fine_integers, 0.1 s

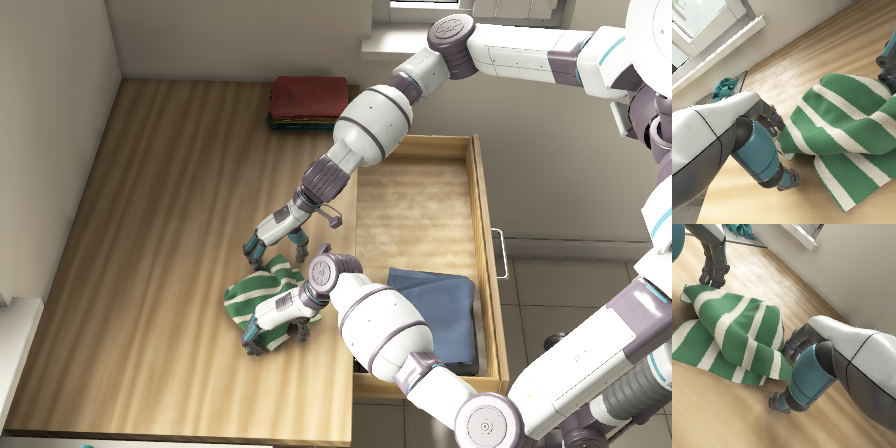R 793 -177 135, 0 0 -100, 97 24 0, 76, tips 21 10 153, 30 106 155, 5 106 155. L 786 45 137, 1 0 -100, -98 -22 -1, 78, tips 21 -9 153, 30 -107 154, 6 -107 155. Base. Camera 682 1061 1618, -1 -67 -74, -100 1 1
79294,-17652,13542,19360,24735,2,7590,2073,985,15319,2994,10643,15456,538,10587,15454,78583,4486,13659,-24438,19641,-186,7808,2115,-871,15302,2994,-10704,15438,557,-10735,15459,0,0,0

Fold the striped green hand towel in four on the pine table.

79238,-17666,13553,19368,24730,6,7260,2173,1285,15319,2994,10443,15456,539,10388,15454,78569,4487,13594,-24440,19638,-184,7431,2115,-1171,15302,2994,-10404,15438,558,-10535,15459,-2,-12,-1
